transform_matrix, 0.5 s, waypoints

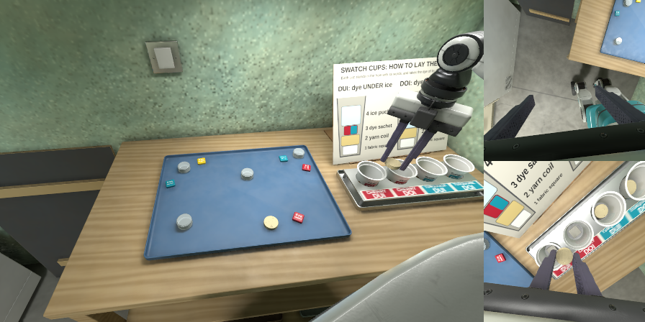R 321 -577 111, 0 1 -100, -94 -33 0, 35. L 342 278 426, 0 0 -100, 0 -100 0, 128. Base. Head -28 43. Camera 143 -39 492, 65 -34 -68, -47 -88 0
right matrix: 0.333 -0.943 -0.001 0.321 -0.943 -0.333 0.010 -0.577 -0.009 -0.002 -1.000 0.111; gripper: 0.035
left matrix: 1.000 0.001 0.002 0.342 0.001 -1.000 -0.001 0.278 0.002 0.001 -1.000 0.426; gripper: 0.128
base: 0.000 0.000 0.000
head: -0.489 0.751

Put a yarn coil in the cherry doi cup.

right matrix: 0.333 -0.943 0.000 0.314 -0.943 -0.333 -0.001 -0.626 0.001 0.001 -1.000 0.099; gripper: 0.031
left matrix: 1.000 0.001 0.001 0.342 0.001 -1.000 -0.001 0.278 0.001 0.001 -1.000 0.426
head: -0.476 0.748
